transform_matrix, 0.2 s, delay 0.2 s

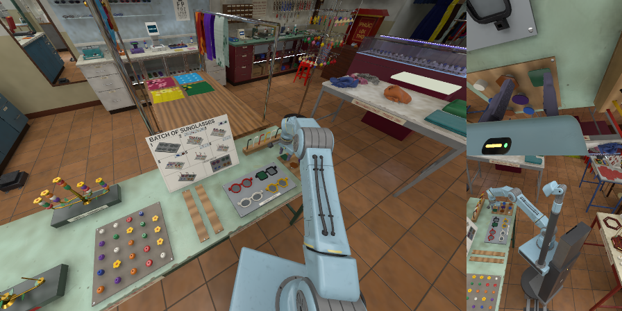R 726 94 58, 0 0 -100, 71 70 0, 51. Base. Head 15 46. Camera 18 205 713, 67 18 -72, 26 -97 0
matrix: -0.701 0.713 -0.002 0.726 0.713 0.701 0.002 0.094 0.003 0.000 -1.000 0.058; gripper: 0.051
base: 0.000 0.000 0.000
head: 0.258 0.802

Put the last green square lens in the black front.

matrix: -0.699 0.716 0.005 0.753 0.716 0.699 0.003 0.080 -0.001 0.006 -1.000 0.061
head: 0.256 0.802
